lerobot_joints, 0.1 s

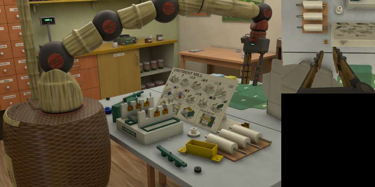R joints 16 62 5 35 -4 88 -24, 786 -234 916, -19 -2 -98, -15 99 1, 34. Torso joints 148. Base. Camera -219 -1152 1254, 44 85 -28, 88 -47 -6
{"j1.pos": 15.8, "j2.pos": 61.7, "j3.pos": 4.6, "j4.pos": 35.3, "j5.pos": -4.2, "j6.pos": 88.3, "j7.pos": -23.8, "grip.pos": 25, "t1.pos": 148.3, "forward.pos": 0.0, "left.pos": 0.0, "turn_left.pos": 0.0}

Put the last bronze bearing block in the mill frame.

{"j1.pos": 16.5, "j2.pos": 62.5, "j3.pos": 7.3, "j4.pos": 37.2, "j5.pos": -5.2, "j6.pos": 83.4, "j7.pos": -23.9, "grip.pos": 25, "t1.pos": 146.7, "forward.pos": 0.1, "left.pos": 0.0, "turn_left.pos": 0.0}
